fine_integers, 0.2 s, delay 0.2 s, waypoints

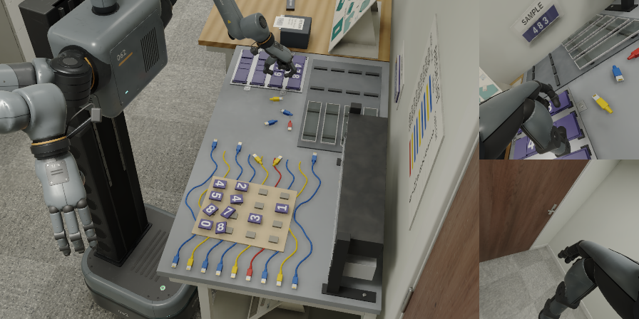R 359 -518 482, 0 0 -100, 71 -71 0, 96, tips 17 -13 122, 29 106 123, 6 107 125, -18 107 121. L 303 541 48, -8 -1 -100, -90 -42 8, 23, tips 17 -19 108, 26 -73 109, 6 -44 71, -13 -40 63. Base. Camera 902 -933 1296, -31 61 -73, 89 45 -1
35855,-51825,48230,29007,12002,-85,9600,1685,-1271,12193,2906,10598,12349,560,10701,12461,-1797,10681,12108,30328,54124,4767,26046,-16645,-976,2315,1670,-1895,10818,2634,-7282,10903,560,-4437,7057,-1320,-4038,6269,0,0,0

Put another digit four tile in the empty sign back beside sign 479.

35908,-51847,48120,28925,12122,-118,9600,1682,-1267,12195,2905,10593,12350,560,10697,12462,-1797,10676,12109,33947,43350,5495,26041,-16653,-981,2305,1689,-1946,10814,2607,-7293,10898,560,-4338,7401,-1327,-3977,6610,-12,19,-6
